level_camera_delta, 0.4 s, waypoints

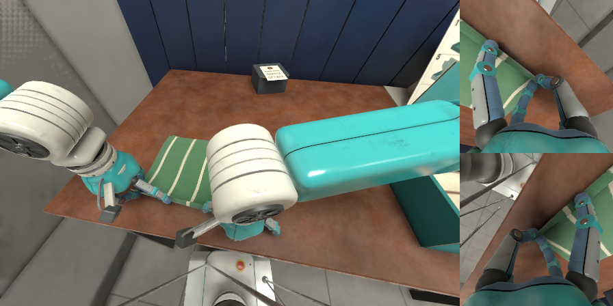R 20 334 85, 2 100 7, 29 -8 95, 0, tips 0 -4 122, 76 0 122, 0 7 123, -76 0 122. L -211 332 149, 2 100 5, -29 6 -95, 0, tips 0 7 124, 76 0 122, 0 -6 123, -75 0 122. Base. Head 0 52. Camera 352, 0 79 61, 100 0 0

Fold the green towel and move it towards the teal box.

R499500495498500501501t500496498i509500495m500497495r491500495 L499500497498500501501t500501497i509500495m500502495r491500495 B500500500
